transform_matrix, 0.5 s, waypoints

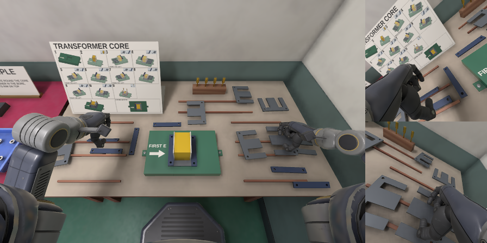R 399 -399 33, 0 21 -98, 100 -2 -1, 24, tips 17 20 107, 17 73 108, 6 45 62, -10 43 56, -22 42 51. L 381 269 113, 0 0 -100, -100 0 0, 28, tips 16 -17 106, 16 -77 107, 7 -44 74, -10 -40 66, -22 -39 60. Base. Head 0 55. Camera 104 -1 592, 57 0 -82, 0 -100 0
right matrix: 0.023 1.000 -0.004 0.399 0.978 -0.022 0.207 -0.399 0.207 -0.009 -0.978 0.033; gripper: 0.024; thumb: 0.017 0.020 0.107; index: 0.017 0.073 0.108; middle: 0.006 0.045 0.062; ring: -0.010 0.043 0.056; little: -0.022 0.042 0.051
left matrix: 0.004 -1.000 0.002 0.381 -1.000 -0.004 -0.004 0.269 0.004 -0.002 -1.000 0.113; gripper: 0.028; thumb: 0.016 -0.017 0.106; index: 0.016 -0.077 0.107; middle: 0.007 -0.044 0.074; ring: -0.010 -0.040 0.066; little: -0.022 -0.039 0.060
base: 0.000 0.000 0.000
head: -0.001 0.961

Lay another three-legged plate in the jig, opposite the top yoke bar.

right matrix: 0.021 1.000 -0.006 0.375 0.979 -0.019 0.205 -0.213 0.204 -0.011 -0.979 0.055; gripper: 0.009; thumb: 0.018 0.035 0.102; index: 0.019 0.058 0.102; ring: -0.011 0.044 0.055
left matrix: 0.004 -1.000 0.003 0.381 -1.000 -0.004 -0.004 0.269 0.004 -0.003 -1.000 0.113; little: -0.021 -0.039 0.060
